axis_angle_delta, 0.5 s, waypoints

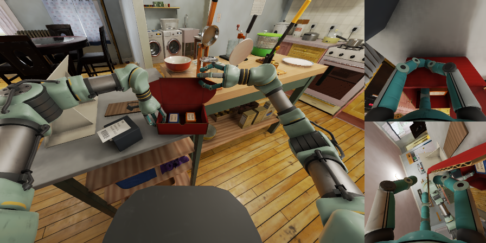R 630 -85 1077, 29 95 -9, -80 19 -56, 40, tips 0 -28 147, 24 13 146, -25 15 147. L 547 121 874, 1 -21 -98, 87 48 -10, 3, tips 0 4 144, 6 -3 146, -15 -9 146. Base. Head 0 42. Camera 106 0 1284, 74 0 -67, 0 -100 0

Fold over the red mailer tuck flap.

right position: 0.2 -0.1 -0.3; rotation: 0.22 0.91 0.36 0.1; gripper: 3.9; thumb: 0.0 0.0 0.0; index: 0.0 0.0 0.0; middle: 0.2 0.0 0.0
left position: -0.1 0.0 -1.5; rotation: 0.54 0.83 -0.17 0.6; gripper: 3.1; thumb: 0.0 -2.3 -1.6; index: -3.2 1.8 -3.0; middle: 3.3 1.9 -2.6
base: 0.0 0.0 0.0
